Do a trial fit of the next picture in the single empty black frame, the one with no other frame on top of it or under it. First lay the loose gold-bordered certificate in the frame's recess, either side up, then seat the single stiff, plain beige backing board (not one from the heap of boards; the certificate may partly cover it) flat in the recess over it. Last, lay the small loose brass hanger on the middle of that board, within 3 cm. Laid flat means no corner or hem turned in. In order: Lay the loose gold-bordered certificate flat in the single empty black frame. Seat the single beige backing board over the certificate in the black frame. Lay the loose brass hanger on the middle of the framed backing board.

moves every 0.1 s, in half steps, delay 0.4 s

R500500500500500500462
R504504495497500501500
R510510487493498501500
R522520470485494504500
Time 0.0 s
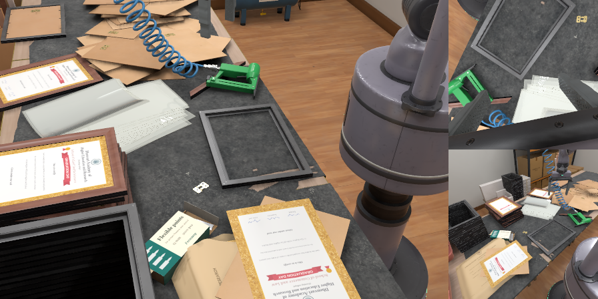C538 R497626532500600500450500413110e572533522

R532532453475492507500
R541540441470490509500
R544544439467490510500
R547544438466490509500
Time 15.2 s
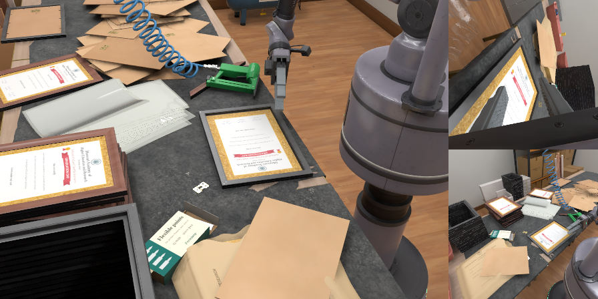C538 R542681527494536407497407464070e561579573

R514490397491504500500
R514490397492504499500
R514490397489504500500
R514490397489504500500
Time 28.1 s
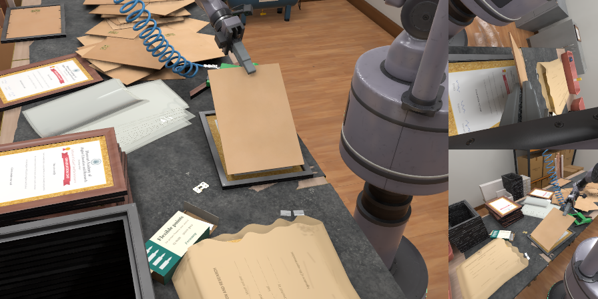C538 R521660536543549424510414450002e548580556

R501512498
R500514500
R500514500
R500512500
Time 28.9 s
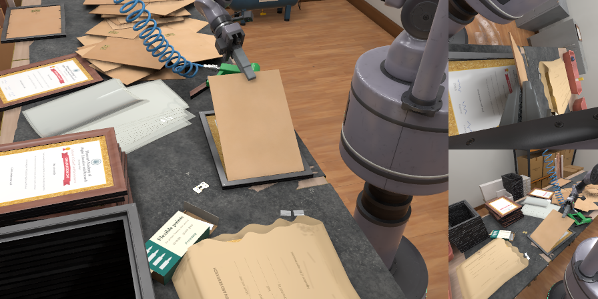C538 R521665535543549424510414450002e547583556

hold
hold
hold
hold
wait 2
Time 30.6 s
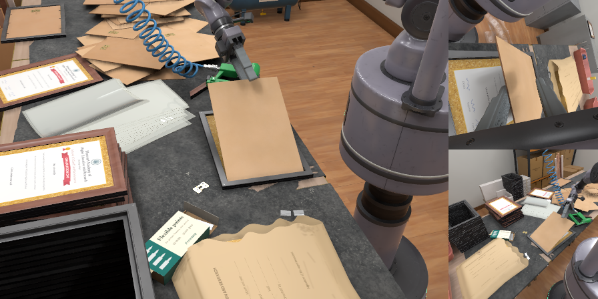C538 R520671537542560432513421440042e547581554

R494548515515500505500
R496532514
R497516516504500502500
R496502518
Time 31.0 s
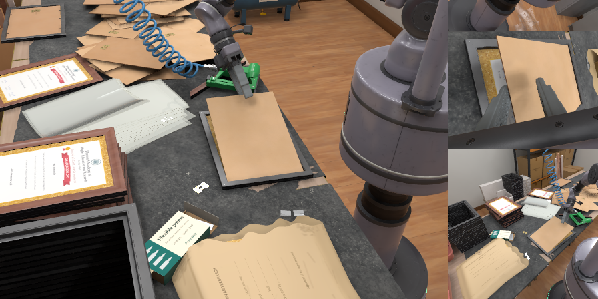C538 R518687543539576447517438423042e545583552

R495480517
R495464515
R498460510
R499466506
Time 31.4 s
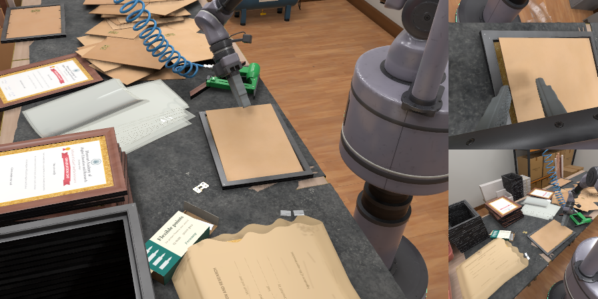C538 R517693546538579451517442420042e545586553

R501482503
R501494503
hold
R500500500
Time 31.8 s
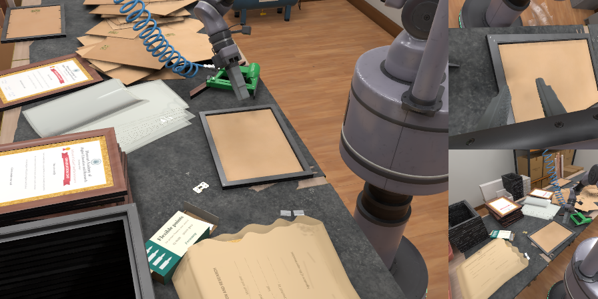C538 R517686549537579451518443420042e546581554

R499500497500500500504
R495500487501498503500
R490498472504496506500
R482496446509490510500
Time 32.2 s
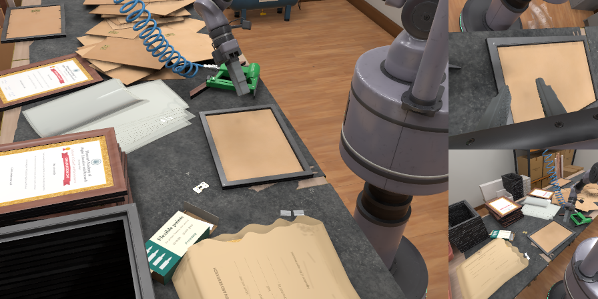C538 R517684550537579451518442420042e547581554

R475492423511486514500
R469494410512484516500
R467498407514484519500
R465506406515482520500
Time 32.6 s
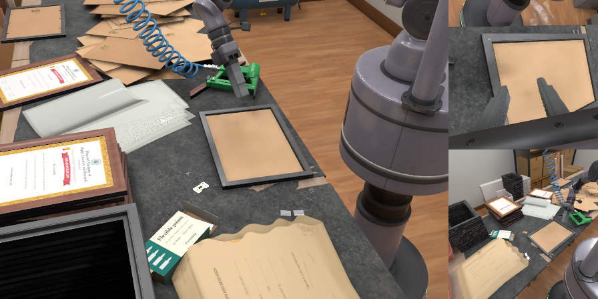C538 R515684543536582455523446419046e546576549

R466512404515480520500
R466514404515480522500
R465514406515480522500
R465516406515482522500
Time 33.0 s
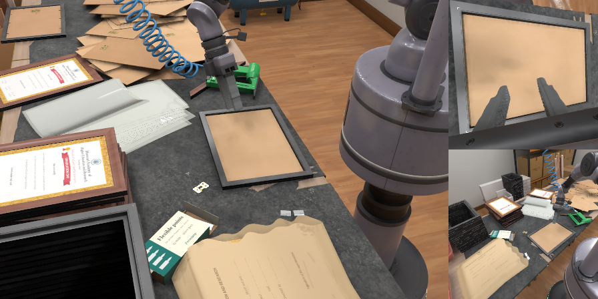C538 R508684523529591469540459418046e544567532

R463516405515482522500
R464516403515480522500
R466516404515480522500
R466518409513482521500
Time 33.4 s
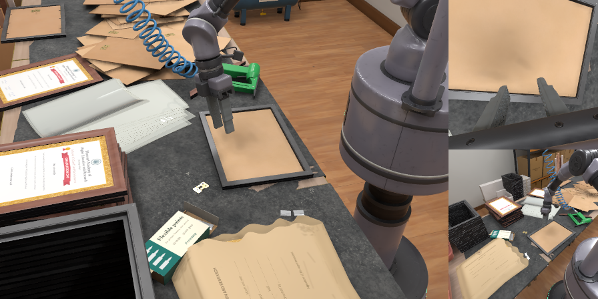C538 R500687502519597484557476422046e544565514

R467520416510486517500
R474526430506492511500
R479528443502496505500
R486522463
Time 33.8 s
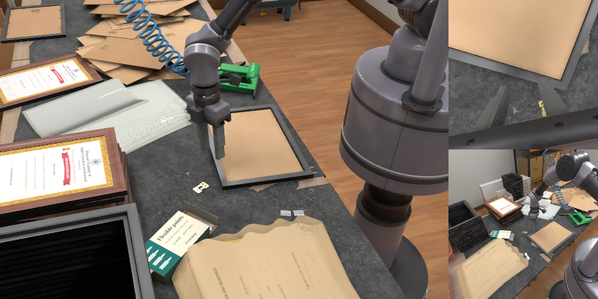C538 R493691482505600497571494429046e545567497

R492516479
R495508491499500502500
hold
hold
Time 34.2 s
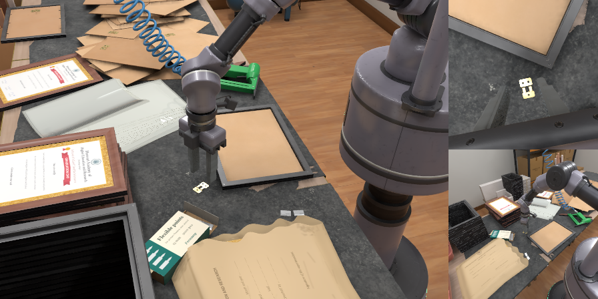C538 R489696469501600500574500432046e544574489

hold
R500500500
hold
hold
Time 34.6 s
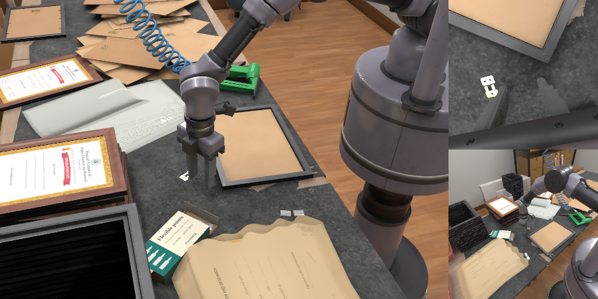C538 R488697467500600500574500433046e544576488

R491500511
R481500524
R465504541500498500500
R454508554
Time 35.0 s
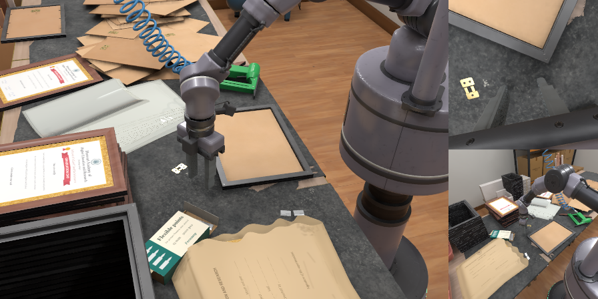C538 R488697467500600500574500432046e544576488

R462518547500498500500
R478526525
R492524509
R497518503
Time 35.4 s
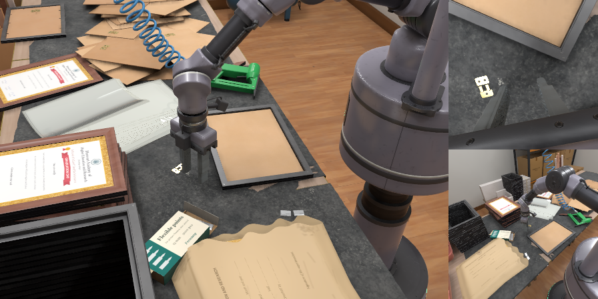C538 R481698476500600500574500433046e541580493

hold
R500510500
hold
hold
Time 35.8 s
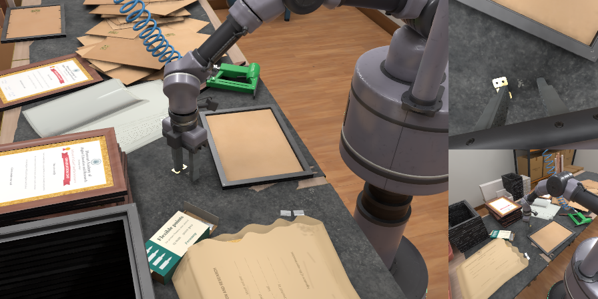C538 R478701479500600500575500434045e539585495

R500504500
R499496502
R494484508
R490474513
R484478521500498500500
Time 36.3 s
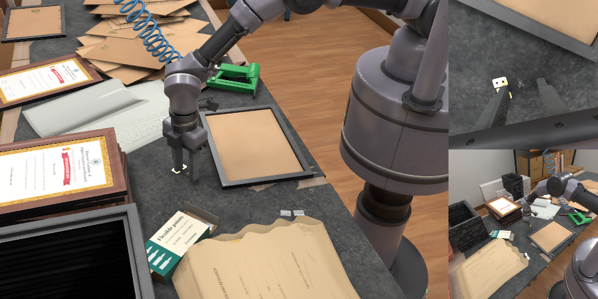C538 R478702479500600500575500433045e539585495

R482488527
R483496523500498500500
R489498515
R494498508
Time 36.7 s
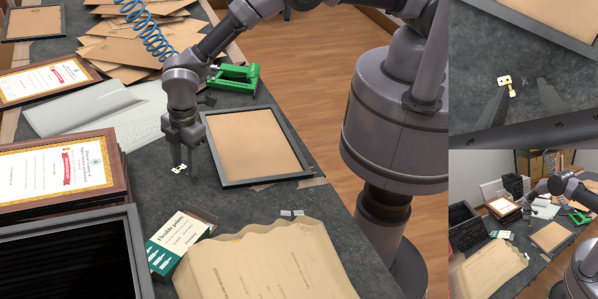C538 R476698481500600500575500434046e539583497

hold
hold
hold
R499506497
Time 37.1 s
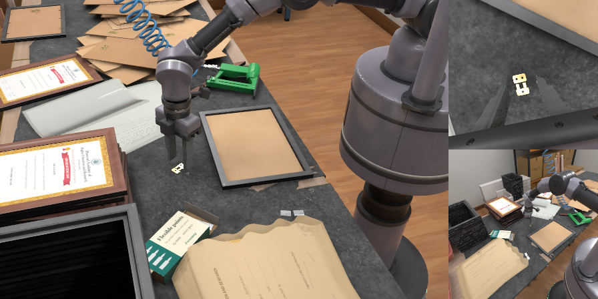C538 R473697486500600500576500435046e538584499

R498512499
R500520500
R499526502
R498522499
R498516499
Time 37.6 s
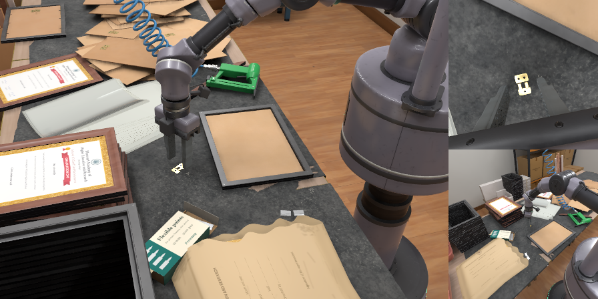C538 R473697486500600500576500435046e538585499

hold
hold
R500504500500502500460
R500504500500502500460
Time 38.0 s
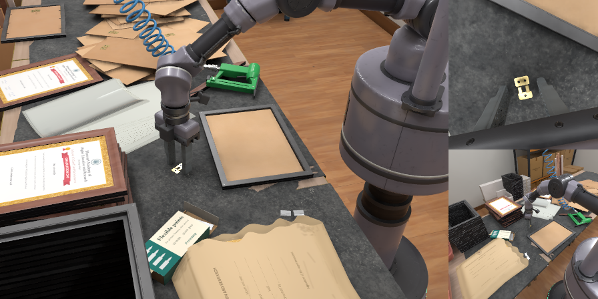C538 R473702486500600500576500435046e537589499

R500504500500500500460
hold
R500504500500500500470
hold
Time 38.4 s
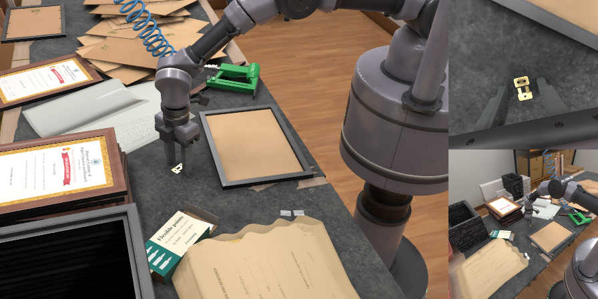C538 R473702486500600500575500434046e537589499

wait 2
R502494501
R505482504
R516462509
R529450515
R553458528
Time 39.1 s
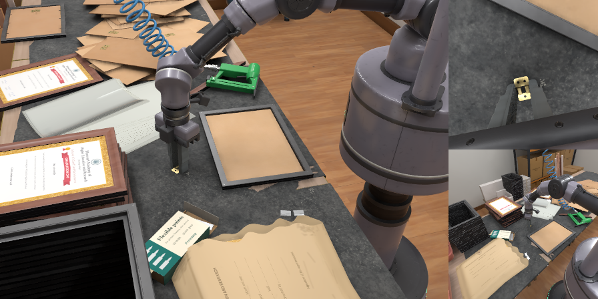C538 R473702486500600500575500434021e537588499

R574472541
R588484549
R598492551
R601494553
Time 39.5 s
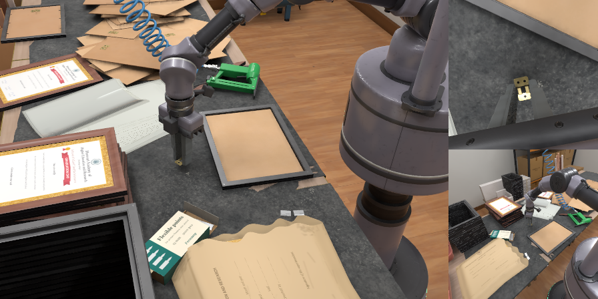C538 R477694488499600500575501434021e541575501

R600494555
R597498553
R587502547
R565514535
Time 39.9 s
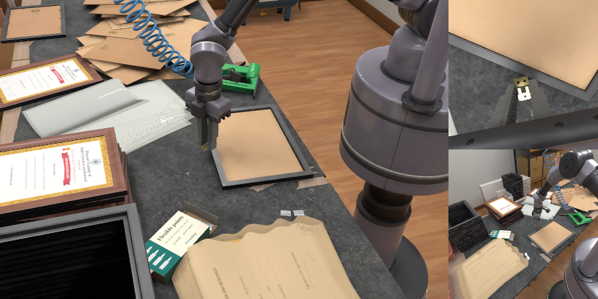C538 R497691499499600500575501434021e548559507

R542528523
R525536513
R514536508
R507530503
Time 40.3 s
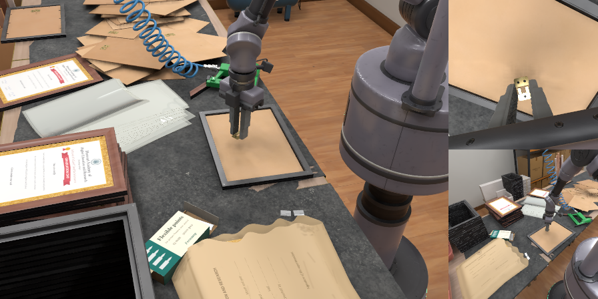C538 R516691509499600500575500434021e552552512

R504518502
R502508501
hold
hold
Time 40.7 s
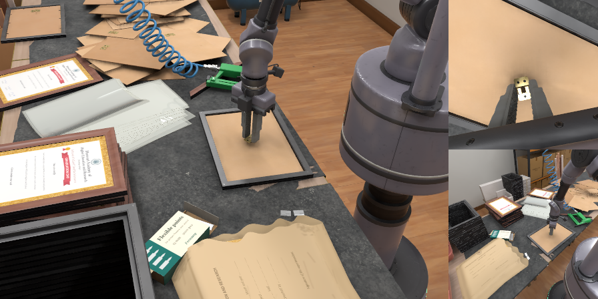C538 R521698512500600500575500434021e549556513

hold
R500500500500500500531
hold
hold
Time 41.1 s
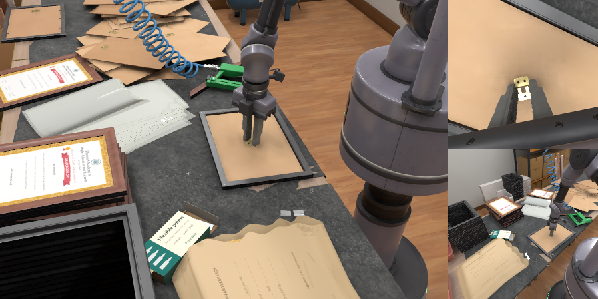C538 R521700512500600500575500434021e548557513

hold
hold
hold
hold
hold
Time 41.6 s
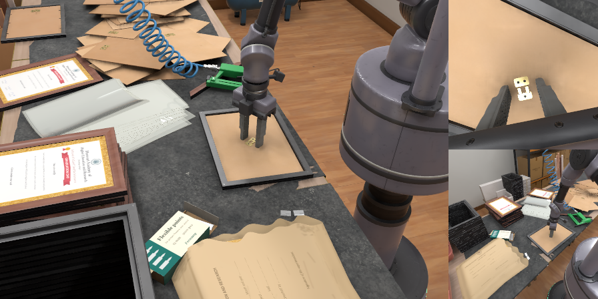C538 R521700512500600500575500434052e548557513

hold
R500492500
R500482500
R500464500
R500446500
R500428500
R500420500
R500418500
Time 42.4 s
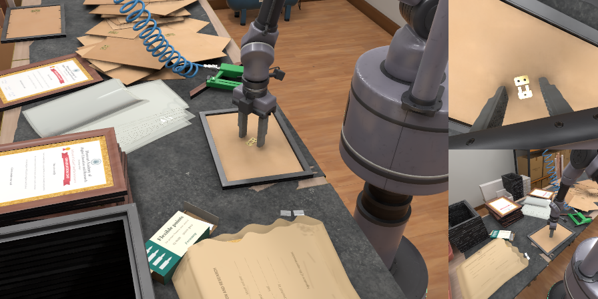C538 R521697512500600500575500434052e551553513

R500424500
R500444500
R500466500
R500484500
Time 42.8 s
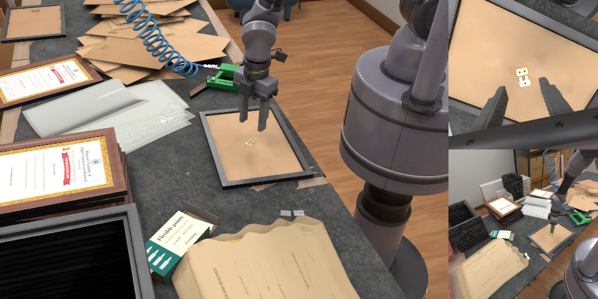C538 R521681512499600500575500434052e561541514

hold
hold
hold
hold
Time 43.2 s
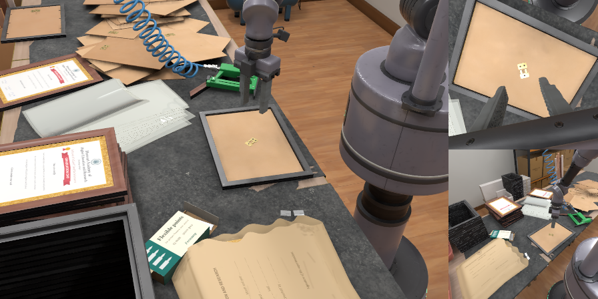C538 R521670512500600500575500434052e567537514

hold
hold
hold
hold
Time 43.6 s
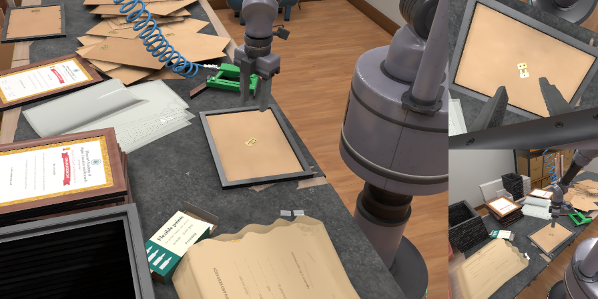C538 R521670512500600500575500434052e567537514

hold
hold
hold
hold
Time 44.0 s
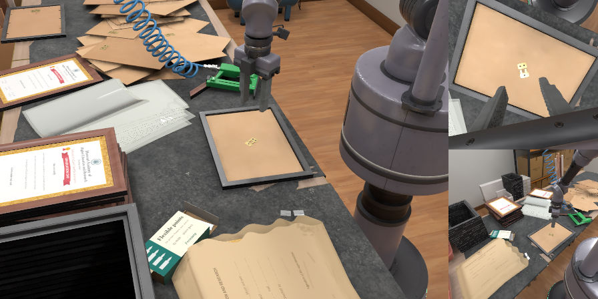C538 R521670512500600500575500434052e567537514

done
